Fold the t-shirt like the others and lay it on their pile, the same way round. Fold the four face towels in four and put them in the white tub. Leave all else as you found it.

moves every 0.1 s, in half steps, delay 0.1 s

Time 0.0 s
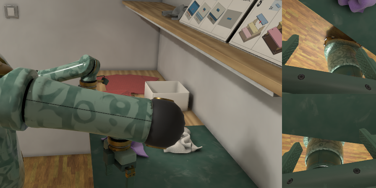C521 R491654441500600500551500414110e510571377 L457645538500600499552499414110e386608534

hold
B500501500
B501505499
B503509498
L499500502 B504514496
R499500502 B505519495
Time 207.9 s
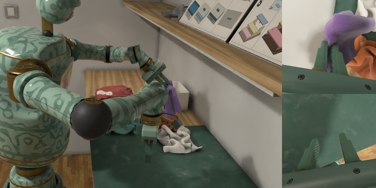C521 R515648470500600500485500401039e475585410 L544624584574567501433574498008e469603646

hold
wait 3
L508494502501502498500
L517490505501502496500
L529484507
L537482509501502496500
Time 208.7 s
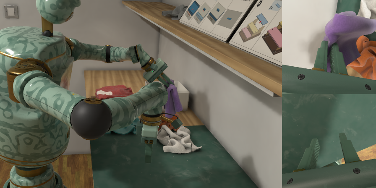C521 R515648470500600500485500401039e475585410 L547622585575566501434575499008e469602645

L543478511502502494500
L543476511502500492500
L543476511500500494500
L539480510500502494500
L531484507
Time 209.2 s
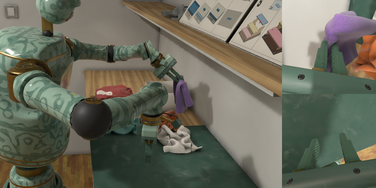C521 R515648470500600500485500401039e475585410 L559617588578563501437578499008e472601643

L522486504501500496500
L512490502
L504496501
hold
hold
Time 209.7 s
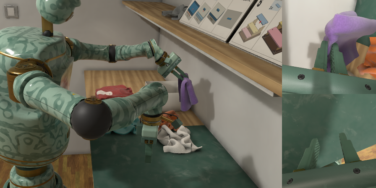C521 R515648470500600500485500401039e475585410 L562615589579562501438579499008e474601641

B500503501
B501512504
B503523509
B504535514
B504546518
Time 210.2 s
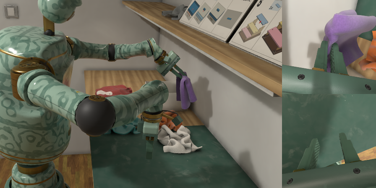C521 R517648482500600500488500401039e478585421 L561615601579562503438579498008e472601652

B505555520
B505560522
B505562523
B505561524
B505558522
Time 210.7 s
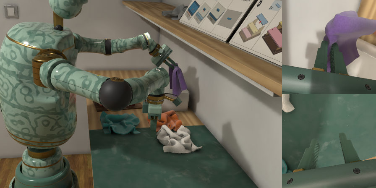C521 R522648523500600500496500400039e488585459 L556615646578562509439579493008e463601689

L499498498501500498500 B505553520
L498498499 B505544517
B503533513
B502521508
hold
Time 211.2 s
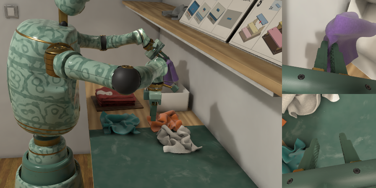C521 R523648551500600500501500400039e493585485 L551615676578562513439579490008e455601713

hold
hold
hold
hold
hold
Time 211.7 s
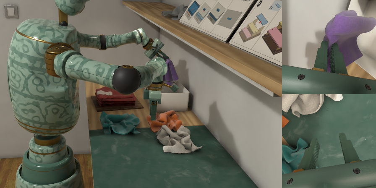C521 R523648551500600500501500400039e493585485 L551615676578561514439579490008e455601714

hold
hold
hold
hold
hold
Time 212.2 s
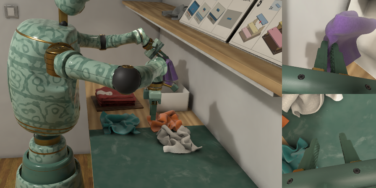C521 R523648551500600500501500400039e493585485 L551615676578561514439579490008e455601714

hold
hold
hold
hold
hold
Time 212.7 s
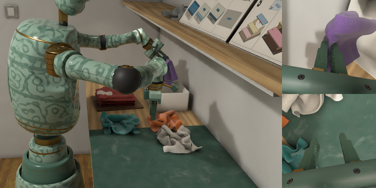C521 R523648551500600500501500400039e493585485 L551615676578562514439579490008e455601714

hold
hold
hold
hold
hold
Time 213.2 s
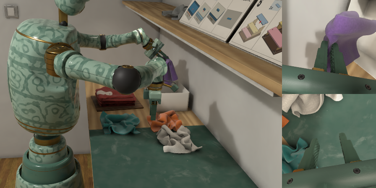C521 R523648551500600500501500400039e493585485 L551615676578562514439579490008e455601714

hold
hold
hold
hold
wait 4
L504504499499500502500
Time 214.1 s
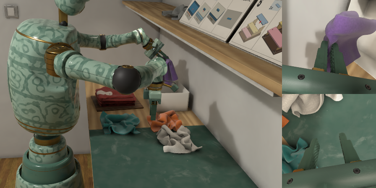C521 R523648551500600500501500400039e493585485 L551615676578562514439579490008e455601714

L511512497499500504500
L518518495498500506500
L523524494498500508500
L526528495497498510500
L526530497497498510500
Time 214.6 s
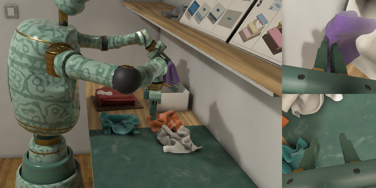C521 R523648551500600500501500400039e493585485 L555620675574566513435575489008e459602710

L525532499498500512500
L526534504498500512500
L528534504498500514500
L530534505498500514500
L527534506498500514500
